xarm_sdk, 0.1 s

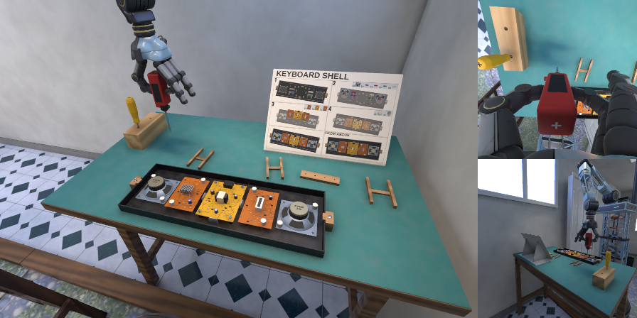R 628 198 236, 2 0 -100, 22 -98 1, 35, tips 0 -31 158, 30 99 175, 0 27 159, -30 99 175. Base. Camera 87 -413 523, 69 41 -60, 48 -88 -4
arm.set_servo_cartesian([627.8, 197.7, 236.5, 179.6, -1.0, 12.6])
arm.set_gripper_position(197)
arm.move_thumb(0.0, -31.2, 157.6)
arm.move_index(30.3, 99.2, 174.9)
arm.move_middle(0.0, 27.3, 159.4)
arm.move_ring(-30.3, 99.1, 174.9)
base.move(0.0, 0.0, 0.0)

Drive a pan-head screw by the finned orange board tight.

arm.set_servo_cartesian([593.6, 155.6, 236.8, 179.4, -0.7, 12.6])
arm.set_gripper_position(113)
arm.move_thumb(0.0, -15.8, 150.9)
arm.move_index(30.3, 98.9, 175.1)
arm.move_middle(0.0, 2.7, 146.9)
arm.move_ring(-30.3, 98.9, 175.1)
